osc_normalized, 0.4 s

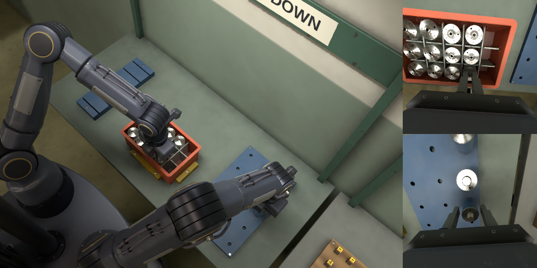R 477 -364 59, 0 0 -100, 0 -100 0, 50. L 374 -34 92, 0 0 -100, 0 -100 0, 9. Base. Camera 79 -458 1138, 37 32 -87, 69 -72 3

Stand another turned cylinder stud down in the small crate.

[0.000, 0.002, -0.001, 0.000, 0.000, 0.000, 0.82, -0.001, -0.001, 0.006, 0.000, 0.000, 0.000, 0.57, 0.000, 0.000, 0.000]
